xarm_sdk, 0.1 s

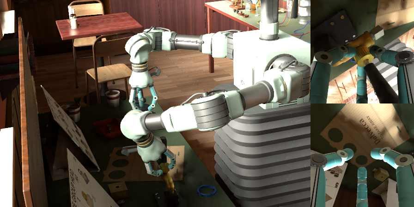R 456 -185 230, 0 0 -100, -2 100 0, 36, tips 0 -26 146, 22 13 147, -22 13 146. L 460 103 121, -40 -29 -87, 16 -96 25, 29, tips 0 23 146, 17 -10 146, -21 -13 147. Base. Camera 787 1545 952, -20 -91 -37, -97 24 -7
right.set_servo_cartesian([456.1, -185.3, 230.1, -180.0, -0.2, -179.0])
right.set_gripper_position(213)
right.move_thumb(0.0, -25.9, 146.1)
right.move_index(22.1, 12.8, 146.7)
right.move_middle(-22.5, 12.8, 146.2)
left.set_servo_cartesian([460.3, 102.9, 120.6, 164.0, 25.5, 2.3])
left.set_gripper_position(173)
left.move_thumb(0.0, 23.1, 146.3)
left.move_index(17.0, -9.9, 145.6)
left.move_middle(-21.0, -13.0, 146.8)
base.move(0.0, 0.0, 0.0)

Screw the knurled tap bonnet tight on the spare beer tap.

right.set_servo_cartesian([456.3, -185.0, 230.1, -179.9, -0.2, -179.0])
right.move_thumb(0.0, -26.0, 146.1)
right.move_index(22.2, 13.0, 146.6)
right.move_middle(-22.5, 12.9, 146.2)
left.set_servo_cartesian([461.7, 102.5, 121.2, 164.0, 25.6, -3.7])
left.set_gripper_position(74)
left.move_thumb(0.0, 8.1, 139.3)
left.move_index(0.0, 0.1, 135.6)
left.move_middle(-1.0, 0.0, 135.8)
base.move(0.0, 0.1, 0.0)
